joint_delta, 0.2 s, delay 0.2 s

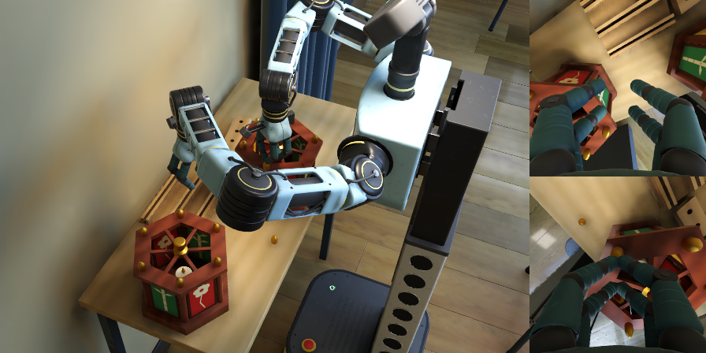R joints 106 5 -93 106 -75 85 -44, 313 73 215, 0 0 -100, 80 -60 0, 0, tips 19 -6 131, 19 7 131, -19 5 131, -19 -7 131. L joints 131 54 -123 110 -68 84 -71, 444 240 245, 0 0 -100, -48 -88 0, 28, tips 18 22 131, 19 -22 131, -19 -22 131, -19 22 131. Torso joints 694. Base. Camera -65 1085 1285, 25 -64 -73, -92 -39 2

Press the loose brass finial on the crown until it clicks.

R485498482502481484502501t500504498i500492497m500491496r500508496 L498498500495501500497499t500500500i500500500m500500500r500500500 B500500500
